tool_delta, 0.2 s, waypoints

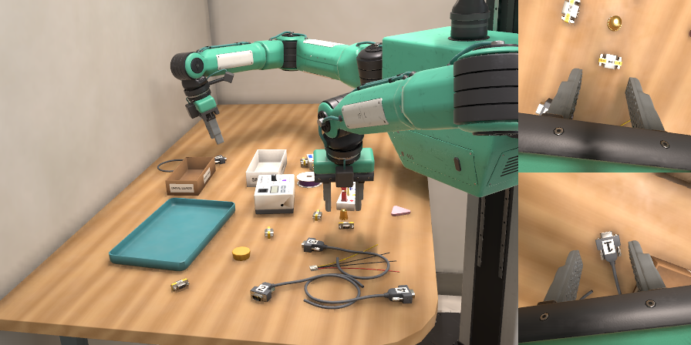R -151 481 1562, 26 96 8, 33 -1 -94, 50. L 134 491 1086, 2 96 28, 100 1 -8, 48. Base. Camera 557, -2 36 93, 100 7 0

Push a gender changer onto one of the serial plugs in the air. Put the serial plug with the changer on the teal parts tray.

R496500509501500500500 L500500500500500500500 B500500500
